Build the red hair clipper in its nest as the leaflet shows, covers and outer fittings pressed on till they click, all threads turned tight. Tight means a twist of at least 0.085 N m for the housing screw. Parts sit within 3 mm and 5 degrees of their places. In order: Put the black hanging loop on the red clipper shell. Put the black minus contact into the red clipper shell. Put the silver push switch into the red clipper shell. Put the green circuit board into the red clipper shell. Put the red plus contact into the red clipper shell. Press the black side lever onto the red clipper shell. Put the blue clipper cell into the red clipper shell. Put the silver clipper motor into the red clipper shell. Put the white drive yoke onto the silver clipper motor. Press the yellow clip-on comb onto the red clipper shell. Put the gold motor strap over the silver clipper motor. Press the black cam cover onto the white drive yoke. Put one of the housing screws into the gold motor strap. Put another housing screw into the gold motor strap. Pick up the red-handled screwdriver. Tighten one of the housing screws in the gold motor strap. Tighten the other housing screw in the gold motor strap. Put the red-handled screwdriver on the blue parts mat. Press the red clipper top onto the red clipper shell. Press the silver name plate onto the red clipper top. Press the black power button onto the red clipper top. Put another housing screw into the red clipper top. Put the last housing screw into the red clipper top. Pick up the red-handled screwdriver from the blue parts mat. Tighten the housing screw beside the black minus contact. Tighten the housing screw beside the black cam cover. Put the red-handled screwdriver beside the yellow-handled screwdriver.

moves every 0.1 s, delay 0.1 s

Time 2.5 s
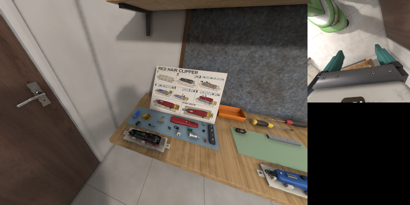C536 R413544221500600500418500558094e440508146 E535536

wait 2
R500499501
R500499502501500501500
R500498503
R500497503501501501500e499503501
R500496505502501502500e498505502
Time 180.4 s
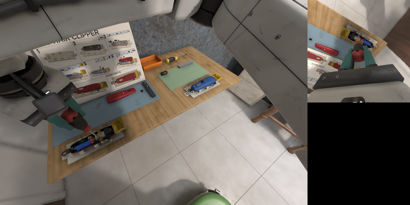C554 R449563280497600501474500404031e528508316 E472554

R500500501500442500500
R500500502500442500500e497512501
R498500501500442500500
R498500501501441500500e495511500
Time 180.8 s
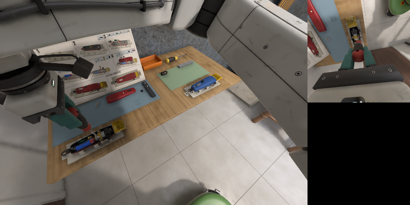C554 R449563281497600498556500417031e528514317 E472554

R499500501501441500500
R499499500500441500500e494509499
R498500499500442500500
R498500499500442500500e496504499
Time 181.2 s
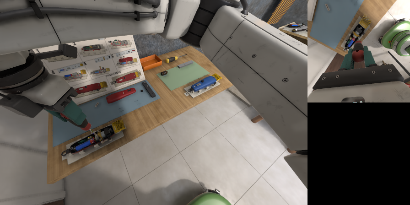C554 R448563281500600497599500489031e526519317 E472554

R499500500500441500500e495499498
R499499499500441500500e498488498
R499499498500442500500e498489498
R499499498500444501500e498498499
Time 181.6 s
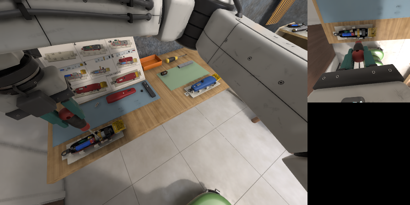C554 R447563281502600498566500575031e524517316 E472554

R499503499500463500500
R500506500500488500500
R501505500500519500500
R501503501500544500500e504495501
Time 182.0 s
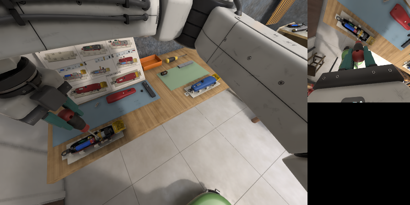C554 R447565281503600499529500596031e523519316 E472554

R501503501500557500500
R502503501500560500500e506491501
R502503501500560500500
R502503501500560500500e508489501
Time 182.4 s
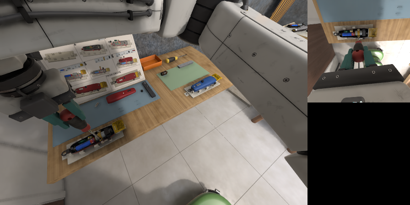C554 R447565281501600498585500552031e525516316 E472554

R502503500500560500500
R502503499500560500500e506488500
R502503499500559500500
R502503499500558500500e503496500
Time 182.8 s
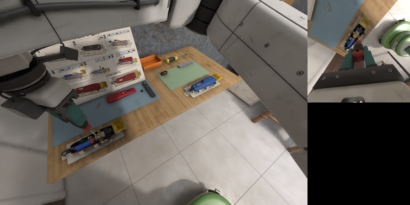C554 R448565281499600497595500469031e528511317 E472554

R502503499500558500500
R502503499500559500500
R501503498500560500500e501486497
R500503498500561500500
